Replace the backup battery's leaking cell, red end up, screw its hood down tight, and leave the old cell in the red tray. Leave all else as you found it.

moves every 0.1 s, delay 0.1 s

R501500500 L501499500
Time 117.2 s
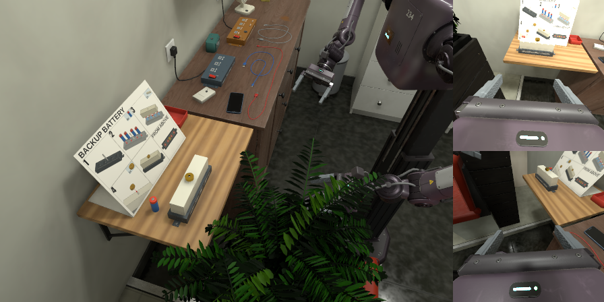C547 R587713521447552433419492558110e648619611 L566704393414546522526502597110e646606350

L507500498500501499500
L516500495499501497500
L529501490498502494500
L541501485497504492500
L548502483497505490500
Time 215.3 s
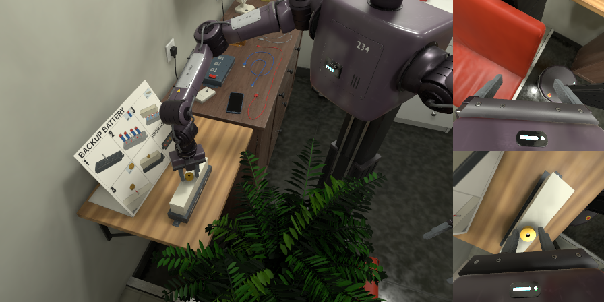C547 R473731432500600500590500544041e493634497 L642707345444583496489498599110e654581336

R501499501500445500500
R500499502499445500500
R500500502499445500500
R500499502500445501500e496486492
R501499500500445501500
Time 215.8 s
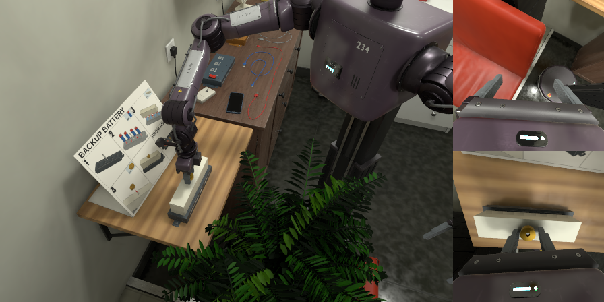C547 R472731432500600500507500600041e491628495 L642707345444583496489498599110e654581336

R500499501500445500500
R500499502500446500500
R500499501499446500500
R501500502500445500500
R500499502500445500500
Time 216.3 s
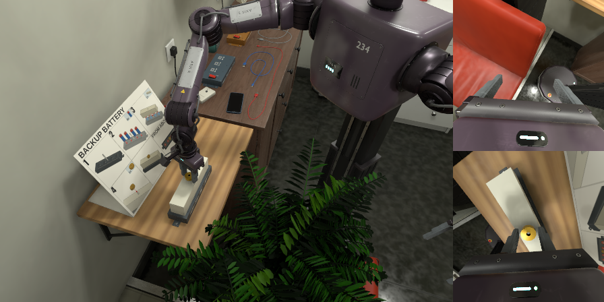C547 R472731431500600500418500557041e489622492 L642707345444583496489498599110e654581336

R500499501500445500500
R500499501500445500500e499486489
R501499501500446500500
R500499502500455500500
R501500502500466500500e500499496
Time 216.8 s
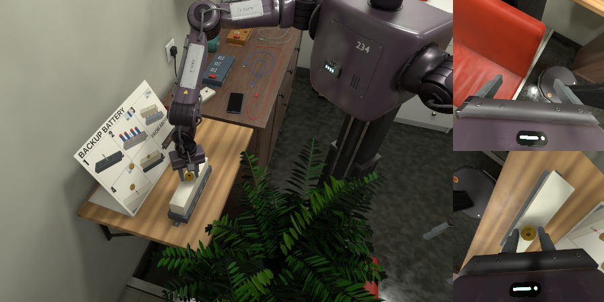C547 R472731431500600500410500457041e489614487 L642707345444583496489498599110e654581336

R500499501499481500500
R500500502
hold
R501500502500500500460
R501499501
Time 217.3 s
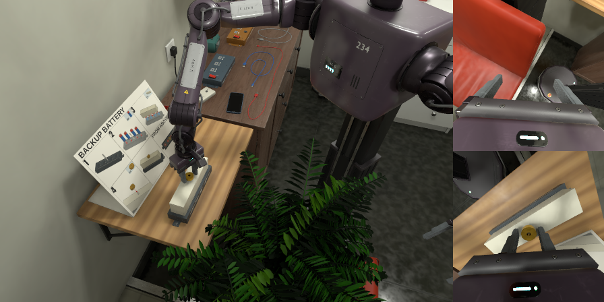C547 R472731432500600500428500431041e489614487 L642707345444583496489498599110e654581336

hold
hold
hold
hold
R501499502500503500500
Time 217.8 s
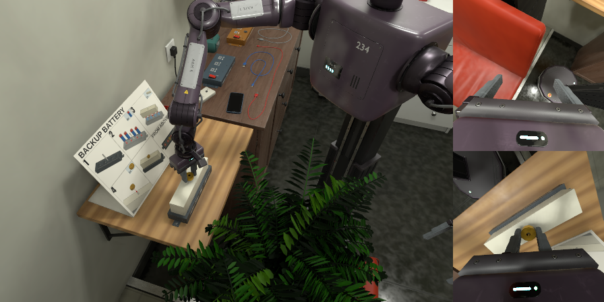C547 R472731431500600499428500431031e489614487 L642707345444583496489498599110e654581336

R501500502500514500500
R501500502500527500500
R501500502500540499500
R501500502500550499500
R501500502500554500500
